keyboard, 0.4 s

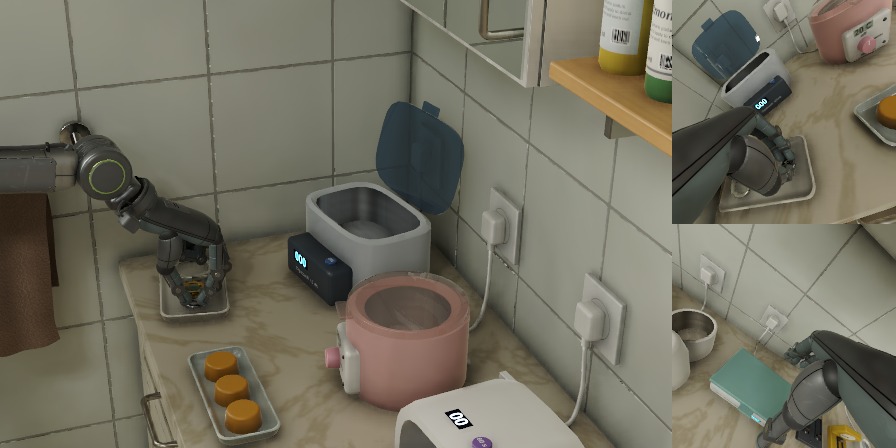R 354 629 290, 0 100 0, 95 0 32, 114, tips 18 -13 147, 25 124 148, 5 125 149, -15 125 145, -33 123 122. L -210 834 1416, 0 100 0, -91 0 -40, 8, tips 17 -43 146, 28 -65 148, 8 -74 149, -12 -49 68, -26 -49 61. Camera 862, 0 45 89, 100 0 0

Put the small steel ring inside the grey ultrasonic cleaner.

L> d16 r59 w6 i1 q7 l1 x8 index 0 1 -1 ring -1 -2 0
